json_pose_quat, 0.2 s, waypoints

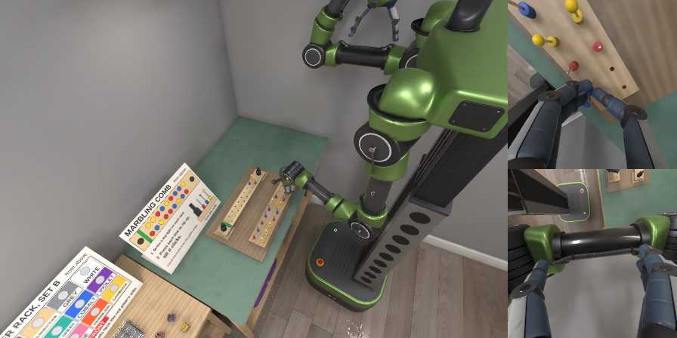R 260 -220 1526, 0 0 -100, 100 0 0, 126, tips 0 -75 146, 12 74 147, -12 74 147. L 421 107 861, 0 0 -100, 81 -59 0, 1, tips 0 9 146, 12 -9 147, -12 -10 147. Base. Camera 77 759 1898, 42 -50 -76, -83 -55 -9
{"right": {"position": [0.260, -0.220, 1.526], "rotation": [0.000, -0.707, -0.707, 0.001], "gripper": 0.126, "thumb": [0.000, -0.075, 0.146], "index": [0.012, 0.074, 0.147], "middle": [-0.012, 0.074, 0.147]}, "left": {"position": [0.421, 0.107, 0.861], "rotation": [0.000, 0.891, 0.453, 0.001], "gripper": 0.001, "thumb": [0.000, 0.009, 0.146], "index": [0.012, -0.009, 0.147], "middle": [-0.012, -0.010, 0.147]}, "base": [0.000, 0.000, 0.000]}

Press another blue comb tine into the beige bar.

{"left": {"position": [0.435, 0.111, 0.905], "rotation": [0.000, 0.896, 0.444, 0.001], "gripper": 0.000, "thumb": [0.000, 0.004, 0.144], "index": [0.012, -0.005, 0.146], "middle": [-0.012, -0.006, 0.145]}}
